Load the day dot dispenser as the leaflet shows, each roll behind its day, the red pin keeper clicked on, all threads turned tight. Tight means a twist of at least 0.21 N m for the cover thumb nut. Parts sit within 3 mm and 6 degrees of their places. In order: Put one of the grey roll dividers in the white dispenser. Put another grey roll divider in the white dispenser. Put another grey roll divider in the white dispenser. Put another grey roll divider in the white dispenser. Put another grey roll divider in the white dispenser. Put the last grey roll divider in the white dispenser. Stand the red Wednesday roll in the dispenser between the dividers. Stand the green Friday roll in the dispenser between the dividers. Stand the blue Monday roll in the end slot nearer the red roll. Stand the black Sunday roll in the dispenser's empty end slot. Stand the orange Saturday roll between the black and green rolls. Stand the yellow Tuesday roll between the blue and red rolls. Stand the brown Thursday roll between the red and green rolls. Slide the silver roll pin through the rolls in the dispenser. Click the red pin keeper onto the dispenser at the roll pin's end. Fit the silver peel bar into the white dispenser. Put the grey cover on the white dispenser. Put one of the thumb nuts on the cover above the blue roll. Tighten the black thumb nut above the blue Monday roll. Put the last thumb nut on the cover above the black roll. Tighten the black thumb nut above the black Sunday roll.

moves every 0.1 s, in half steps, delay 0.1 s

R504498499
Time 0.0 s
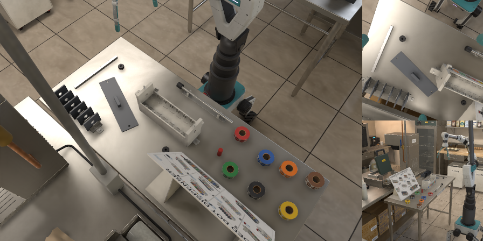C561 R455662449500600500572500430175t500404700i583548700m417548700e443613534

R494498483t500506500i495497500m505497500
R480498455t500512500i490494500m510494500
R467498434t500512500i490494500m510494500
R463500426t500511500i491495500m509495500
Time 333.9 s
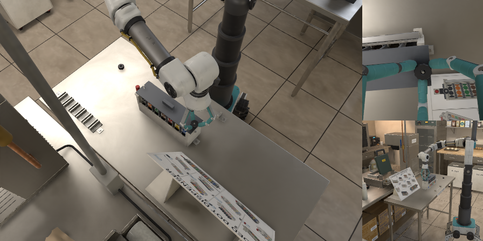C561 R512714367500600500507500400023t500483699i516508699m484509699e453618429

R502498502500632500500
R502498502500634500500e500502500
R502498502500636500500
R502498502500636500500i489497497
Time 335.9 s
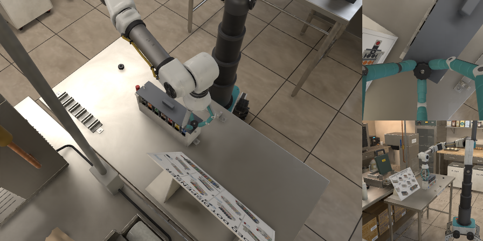C561 R512714367500600500577500564022t500483699i515508699m484508699e452625431

R505496503500634500500m514494495
R504496501500634502500
R504496501500636500500
R504496501500636500500t500506498i489496497m512495496
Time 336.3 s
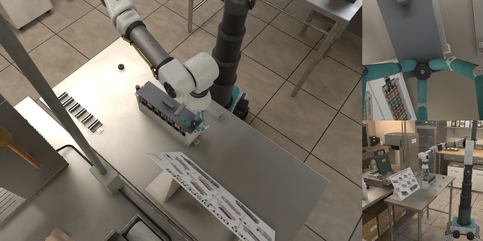C561 R512714367500600500599500488022t500483698i515508699m484508699e453627431

R502496502498612500500t500505498i491497497m510496496
R502496502500566502500t500506498i489496496m512495496
R504496501500528500500t500504499i490497497m510495497
hold
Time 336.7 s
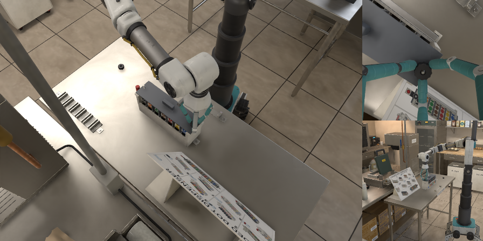C561 R512714367500600500582500442023t500483698i516509699m484509699e453629432

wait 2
Rt500502500i495499499m505498499
R502498502t500501500i500500501m501500500
Rt500499500i501501500m499501500
Rt500498500i501501500m499501500
Ri502501499m498501499
Rt500497500i502501500m498501500
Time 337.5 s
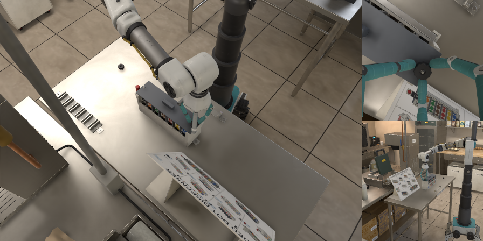C561 R512714367500600500581500442028t500480699i518510699m482510699e453629432

Ri503502500m498501500
Rt500498500m498501500
R502498502500476502500t500498500
R502498502500432502500m499501500
R504498501500394500500
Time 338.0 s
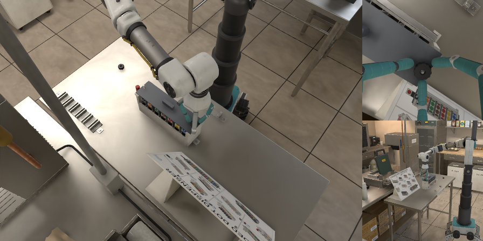C561 R512714367500600500585500448034t500477699i520511699m479511699e453629432

R504498501500374500500
R502498502500368500500
R500498502500366500500
R502498502500366500500
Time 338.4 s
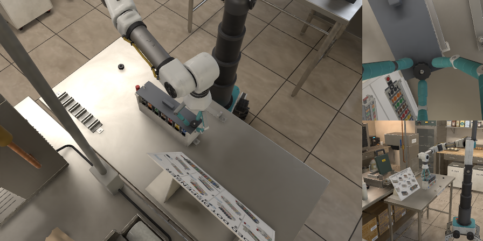C561 R512714367500600500598500520035t500476699i520511699m479512699e453626431

R502498502500368500500
R502498502500368500500
R502498502500366500500e497482497
R502498502500366500500
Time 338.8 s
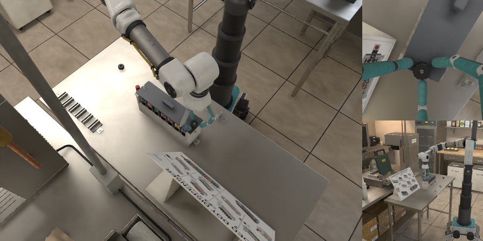C561 R512714367500600500554500584035t500476699i520511699m479512699e452624431

R504498501500366500500
R502498502500368502500
R502496502500368500500
R502496502500366500500
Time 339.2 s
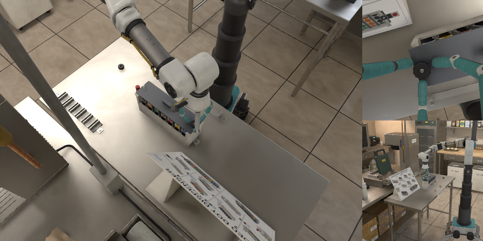C561 R512715367500600500476500597035t500476699i520511699m479512699e453622430

R502498502500366500500
R502500502500366500500
R504498501500366500500
R504498499500366500500
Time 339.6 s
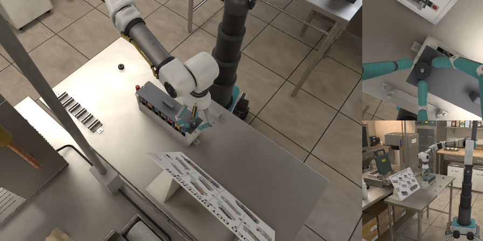C561 R512715367500600500413500549035t500476699i520511699m479512699e452621430

R502496500500368500500
R502498502500368502500
R502498502500368502500
R502498502502366500500
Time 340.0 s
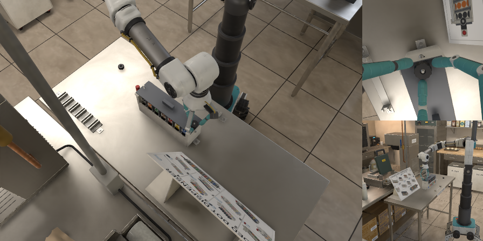C561 R512714367500600500404500472035t500476699i520511699m479512699e453619429

R502498502502366500500
R502498502502366500500
R504498501500366500500
R504498501500366500500
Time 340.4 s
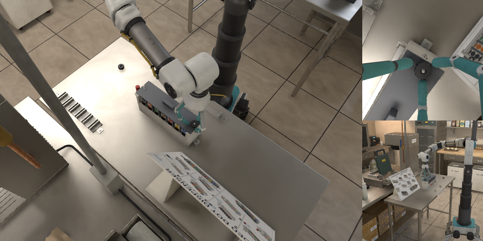C561 R512714367500600500455500411035t500476699i520511699m479512699e453618429

R502498502500366500500
R502498502500392500500
R502498502500434500500
hold
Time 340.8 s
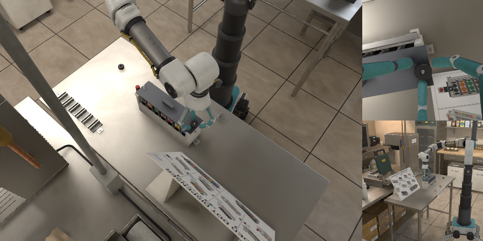C561 R512714367500600500526500403035t500476699i520511699m479512699e453618429

hold
hold
hold
Rt500504500i495498500m504498500
Rt500510500i490495500m509495500
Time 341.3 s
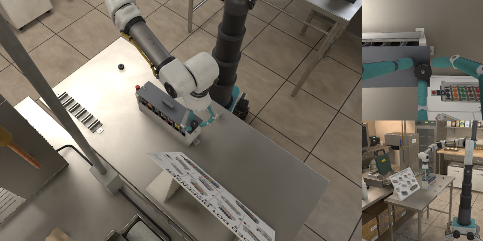C561 R512714367500600500532500405033t500477699i519511699m480511699e453618429

Rt500511500m510494500
Rt500500499i497498499m503499499
Rt500506497i489493495m512494495
Rt500513494i479488490m521488490
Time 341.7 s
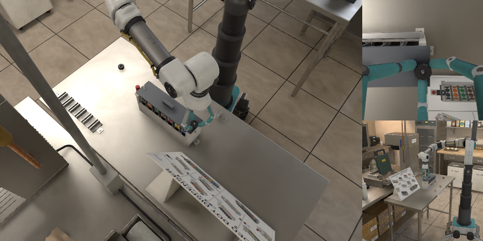C561 R512714367500600500532500405024t500482698i516509700m484509700e453618429

Rt500517494i476487489m524487489
Rt500516494
Rm523488490
Rt500515495
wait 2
R502496502500524500500
R502496502500566500500
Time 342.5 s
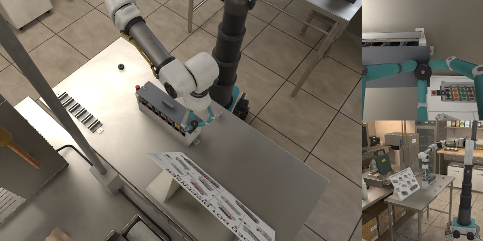C561 R512715367500600500531500405021t500484698i515508699m484509699e453618429

R502496502500606500500
R502496502500626502500i475489490e503500497
R502496502500632502500
R502496502500632500500
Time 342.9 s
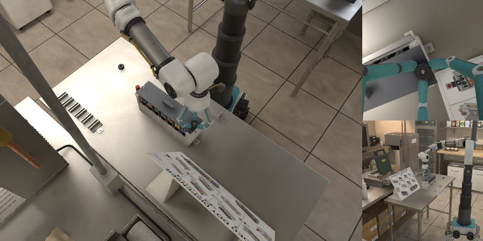C561 R512715367500600500471500404021t500484698i516507699m485509699e453618429

R502496502498632500500
R500496502498634500500
R502496502500634500500t500514495i474490489m522486490
R502496502500634500500
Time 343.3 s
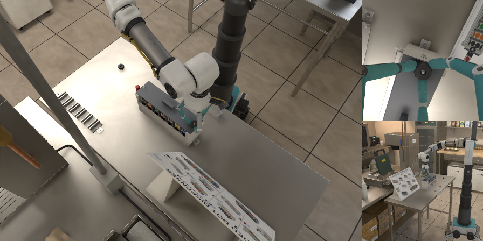C561 R513715367500600500411500454021t500484698i516507699m485509699e453619429

R501496504500632500500
R501496504500632500500
R503496503500634500500
R503496503500634502500
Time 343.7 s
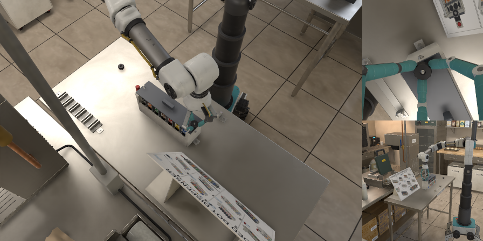C561 R512715367500600500405500532021t500483698i515508699m485508699e452621430

R503496503500634502500
R503496503500632502500i475491489m523489490e502502500
R503496503498632500500
R503496503498634500500
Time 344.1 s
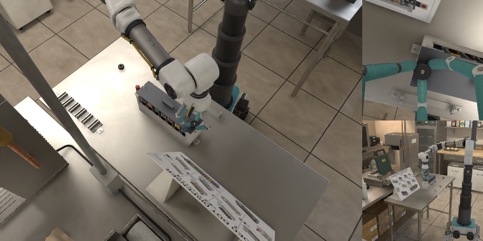C561 R512715367500600500458499591021t500483698i515507699m485508699e453622430

R503496503498634500500
R503496503500634500500i474492490m522487491
R503496503500610500500i473494490m520485491
R503496503500566500500
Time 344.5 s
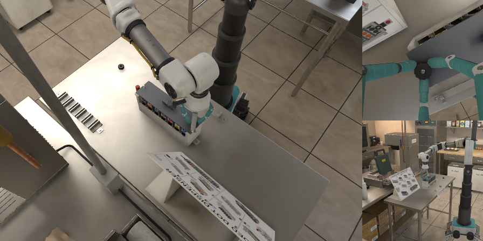C561 R512715367500600500536500593022t500483698i517505699m487511698e452624430

R501496504500528500500i470497489m517483491
Ri470499490m517480491
R505496503
Rm518479490
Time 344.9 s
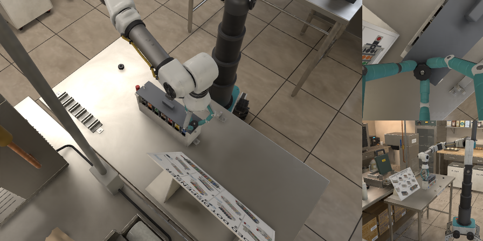C561 R512715367500600500553500585021t500483698i514507698m486511699e452624431

R504496501500510502500i475495491m518479490
R504496501500526500500
R504496501500532500500
R504496501500524500500m517478490
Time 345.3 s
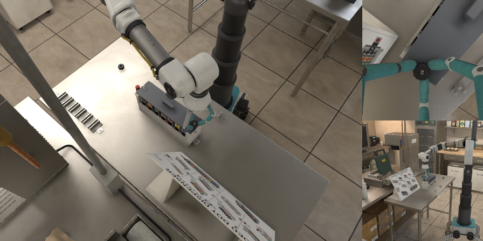C561 R512715367500600500560500580021t500483698i514507698m487511698e452624431

Ri474497491m516476490
hold
hold
R504496501500520500500i474498491m515475490
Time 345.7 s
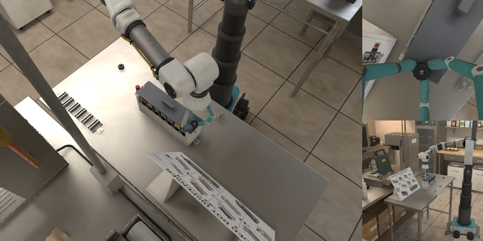C561 R512715367500600500565500576021t500483698i514506698m487511698e453624430

R504496501500534500500
R504496501500532500500t501516495m514473490
hold
hold
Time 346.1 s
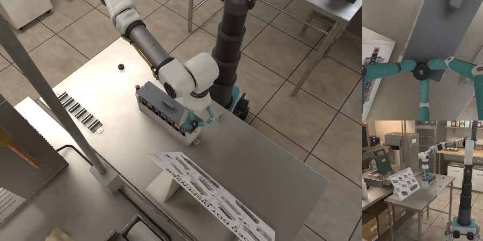C561 R512715367500600500576500565021t500482698i514506698m487511698e453625431

hold
R504496499498514500500
R504496499498524500500t501517495i474500491m513472490
R504496499500522500500
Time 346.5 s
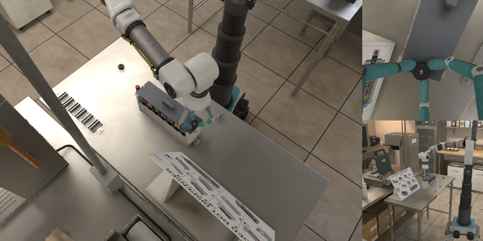C561 R512715367500600500579500562021t500482698i514506698m487511698e453625431

hold
hold
hold
R502496500498514500500
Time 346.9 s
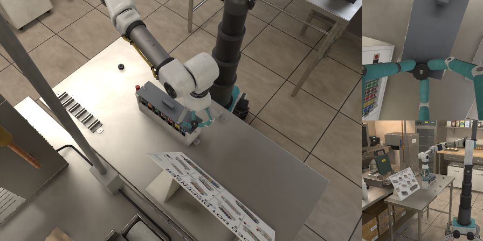C561 R512715367500600501583500556021t500482698i513507698m487511698e453625431

R502496500498524500500
R502496500498522500500
R502496500500514500500
hold
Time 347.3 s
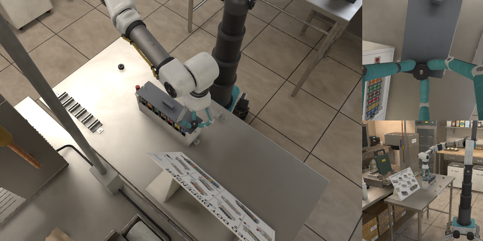C561 R512715367500600500588500548021t500482698i513506698m487511698e452626431

hold
Rt501513496i480500494m514485493
Rt500504499i493500498m503493498
Rt500499500i501500500m499500500
Rt500498500i501501500m498499500
Rt500498500m497499500
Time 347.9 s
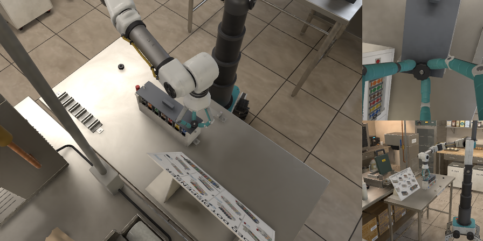C561 R512715367500600500588500547024t500480698i516506699m487513699e453626431

Rt500498500i500502500m497500500
Rt500498500i501502500m497500500
Rt500499500
Rt500501500
Rt500500501i503502500m498500500
R502494502t500499501i503503501m497500501
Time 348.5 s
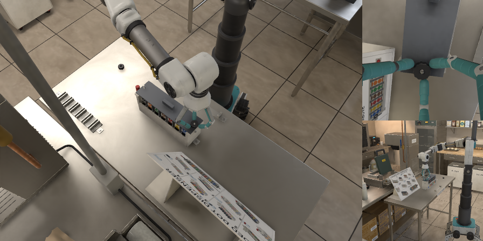C561 R512714367500600500589500546030t500478699i518509699m482513699e452626431

R501468504t500498501m497499501
R496440509t500498500i502502500
R478432528500504500500i501501500
R457444553500510500500
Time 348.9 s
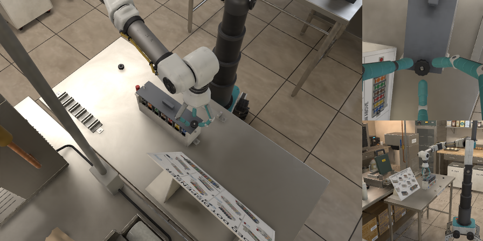C561 R511707369500600500589500546035t500476699i521512699m479512700e450622432

R430466579500516500500
R413484597500518500500
R403494608502520502500e406486603
R402498610502520502500
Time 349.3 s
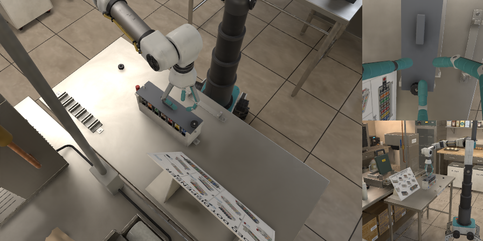C561 R497703384500600499593500536036t500476699i521512699m479512700e434619447

R402498610502520500500
R402498610502520500500
R402498610502520500500
R404498610502520502500
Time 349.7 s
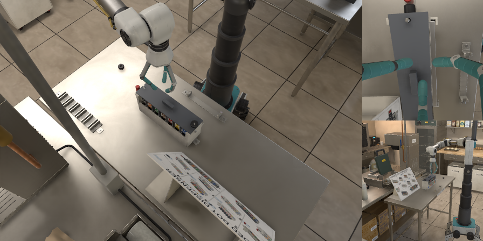C561 R479703404500600499597500525036t500476699i521512699m479512700e421617470

R404498610502520502500
R403496608502520502500e461478652
R401496608502520500500e472470656
R402498610500520500500
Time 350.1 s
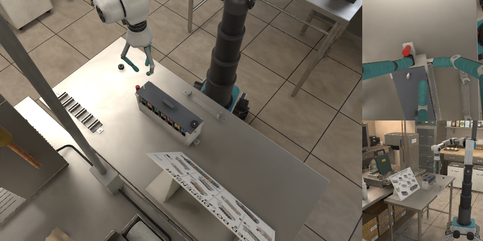C561 R462703423500600500599500513036t500476699i521512699m479512700e414613496

R402498610500520500500
R404500610500520502500
R405512606502520502500
R411530598502518500500
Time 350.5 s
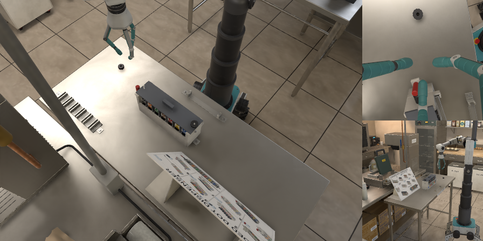C561 R444704442500600499600500500036t500476699i521512699m479512700e415609523

R428564580502516500500
R450592559500512500500
R473616533500506502500
R489620513
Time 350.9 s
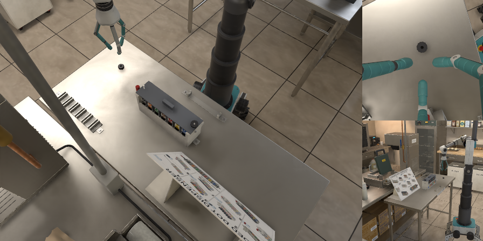C561 R434718454500600500600500492036t500476699i521512699m479512700e417609533

R501608504
R502584502
R503550503
hold
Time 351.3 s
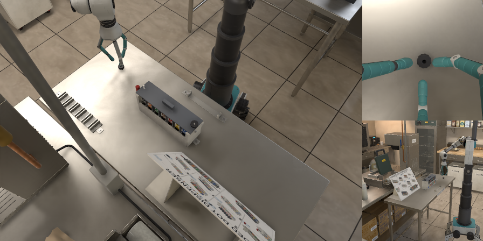C561 R433734455500600500600500493036t500476699i521512699m479512700e416614527

hold
R504498501
hold
R504500501
R504512501
